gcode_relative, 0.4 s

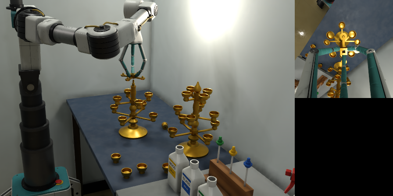R 448 -239 294, 0 1 -100, 97 24 0, 24, tips 0 -21 198, 17 9 199, -14 9 198. Base. Camera -6 -1597 719, 34 87 -35, 93 -35 2

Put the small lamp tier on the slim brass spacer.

G91 G1 X-0.8 Y-2.9 Z0.2 A0.0 B0.0 C0.0 S9.3
